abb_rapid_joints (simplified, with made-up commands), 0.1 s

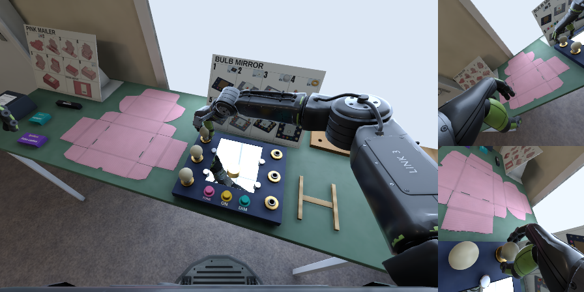R joints 82 11 -102 69 72 -40 26, 580 56 86, -1 0 -100, 74 67 -1, 47, tips 16 17 125, 23 78 126, 6 80 126, -10 40 66, -22 39 59. L joints 86 105 -68 110 100 -69 -4, 362 485 309, 1 -1 -100, -98 19 -1, 45, tips 15 -16 125, 24 -77 125, 6 -77 125, -10 -40 66, -22 -39 59. Torso joints 429. Base. Head 0 52. Camera 99 5 611, 62 0 -79, 0 -100 0
T_ROB_R: MoveAbsJ [82.4,11.2,-102.2,69.4,72.4,-40.1,25.9], v10, fine, tool0;
T_ROB_R: g_MoveTo 47.0;
T_ROB_R: Set_thumb [15.6,16.8,124.5];
T_ROB_R: Set_index [23.5,77.7,125.6];
T_ROB_R: Set_middle [6.4,79.9,125.8];
T_ROB_R: Set_ring [-9.8,40.3,66.1];
T_ROB_R: Set_little [-21.5,39.5,59.4];
T_ROB_L: MoveAbsJ [86.0,104.8,-67.9,110.4,100.3,-69.1,-4.1], v10, fine, tool0;
T_ROB_L: g_MoveTo 45.5;
T_ROB_L: Set_thumb [15.2,-16.4,124.6];
T_ROB_L: Set_index [24.1,-76.9,124.9];
T_ROB_L: Set_middle [6.3,-76.9,125.2];
T_ROB_L: Set_ring [-9.8,-40.3,65.6];
T_ROB_L: Set_little [-21.6,-39.3,59.2];
Set_torso [428.7];
Set_base [0.0,0.0,0.0];
Set_head [0.0,51.7];

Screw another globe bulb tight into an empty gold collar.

T_ROB_R: MoveAbsJ [82.3,10.5,-101.9,68.1,72.9,-40.2,25.1], v60, fine, tool0;
T_ROB_R: g_MoveTo 40.0;
T_ROB_R: Set_thumb [14.6,21.9,124.5];
T_ROB_R: Set_index [23.5,76.7,125.6];
T_ROB_R: Set_middle [5.9,78.7,124.9];
T_ROB_R: Set_ring [-9.8,40.3,66.2];
T_ROB_R: Set_little [-21.3,39.5,59.4];
T_ROB_L: MoveAbsJ [86.0,104.9,-67.9,110.4,100.4,-69.1,-4.1], v20, fine, tool0;
T_ROB_L: g_MoveTo 44.9;
T_ROB_L: Set_thumb [15.5,-16.7,124.4];
T_ROB_L: Set_middle [6.3,-76.4,125.1];
T_ROB_L: Set_ring [-9.8,-40.8,65.1];
T_ROB_L: Set_little [-21.4,-39.3,58.9];
